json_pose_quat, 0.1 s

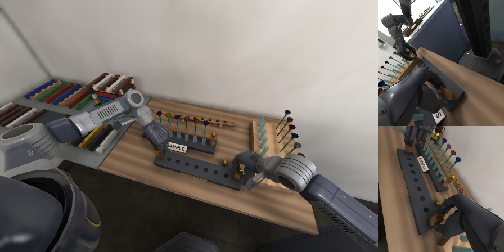R 418 -99 84, 0 0 -100, 79 61 0, 18, tips 15 30 124, 24 64 125, 7 63 125, -10 40 62, -21 39 56. L 431 251 84, 0 0 -100, 37 93 -1, 18, tips 15 -29 124, 24 -62 125, 6 -62 125, -10 -40 62, -21 -39 56. Base. Camera 110 22 631, 66 19 -73, 27 -96 0
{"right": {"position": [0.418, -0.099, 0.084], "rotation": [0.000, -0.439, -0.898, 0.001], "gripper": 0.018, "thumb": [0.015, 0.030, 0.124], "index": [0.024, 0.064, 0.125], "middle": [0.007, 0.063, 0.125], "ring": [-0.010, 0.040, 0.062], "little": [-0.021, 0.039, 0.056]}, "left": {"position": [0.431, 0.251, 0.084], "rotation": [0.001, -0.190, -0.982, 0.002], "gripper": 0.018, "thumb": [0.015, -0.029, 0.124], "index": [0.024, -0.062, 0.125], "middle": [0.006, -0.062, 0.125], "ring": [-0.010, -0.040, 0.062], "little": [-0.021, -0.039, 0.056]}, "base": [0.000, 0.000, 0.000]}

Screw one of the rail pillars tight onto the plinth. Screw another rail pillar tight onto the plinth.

{"right": {"position": [0.418, -0.099, 0.083], "rotation": [0.001, -0.435, -0.900, 0.001], "gripper": 0.003, "thumb": [0.016, 0.038, 0.122], "index": [0.023, 0.059, 0.124], "middle": [0.006, 0.058, 0.124], "ring": [-0.010, 0.040, 0.059], "little": [-0.021, 0.039, 0.054]}, "left": {"position": [0.430, 0.251, 0.084], "rotation": [0.002, -0.186, -0.983, 0.003], "gripper": 0.003, "thumb": [0.016, -0.036, 0.122], "index": [0.023, -0.058, 0.124], "middle": [0.006, -0.058, 0.124], "ring": [-0.010, -0.040, 0.059], "little": [-0.021, -0.039, 0.054]}, "base": [0.000, 0.000, -0.001]}
